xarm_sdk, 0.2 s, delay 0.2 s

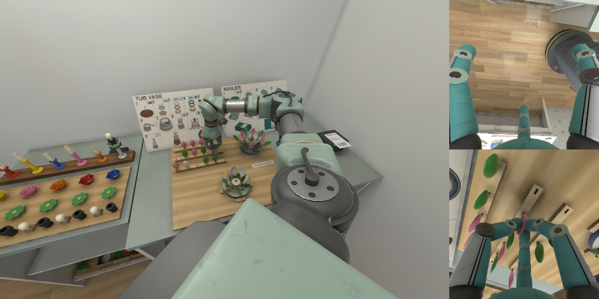R 479 -461 77, 5 -4 -100, -81 58 -6, 3, tips 0 -11 146, 6 5 145, -7 5 145. L 554 333 340, 0 0 -100, 0 -100 0, 142, tips 0 82 147, 71 -41 147, -71 -41 147. Base. Head -51 45. Camera 78 -64 611, 45 -55 -70, -77 -63 0
right.set_servo_cartesian([479.4, -460.9, 77.2, -176.3, -0.1, -125.6])
right.set_gripper_position(16)
right.move_thumb(0.0, -11.5, 145.7)
right.move_index(6.4, 5.0, 144.9)
right.move_middle(-7.0, 4.9, 145.0)
left.set_servo_cartesian([554.0, 332.8, 340.1, 180.0, 0.1, 0.1])
left.set_gripper_position(850)
left.move_thumb(0.0, 82.0, 146.6)
left.move_index(71.1, -41.0, 146.5)
left.move_middle(-71.1, -41.0, 146.5)
base.move(0.0, 0.0, 0.0)
head.move(-50.8, 44.5)

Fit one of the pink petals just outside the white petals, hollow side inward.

right.set_servo_cartesian([444.1, -460.9, 104.4, -174.7, 4.6, -111.0])
right.set_gripper_position(0)
right.move_thumb(0.0, 0.7, 139.6)
right.move_index(-5.3, -3.6, 136.8)
right.move_middle(5.2, -3.2, 136.7)
left.set_servo_cartesian([553.9, 333.1, 340.1, 179.9, 0.0, 0.1])
